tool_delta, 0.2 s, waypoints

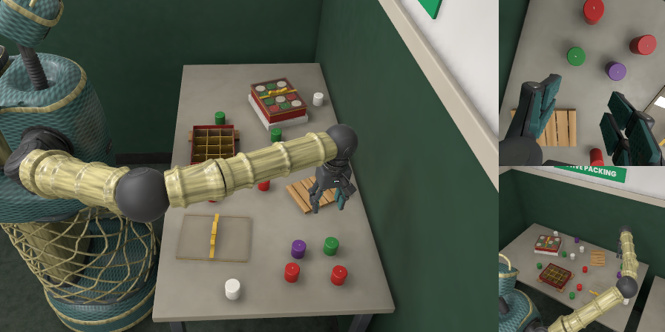R 230 903 760, 0 100 1, -99 0 -17, 62. Base. Camera 1098, 1 71 71, 100 -1 0

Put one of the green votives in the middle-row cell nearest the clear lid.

R527481544501501511500 B500500500
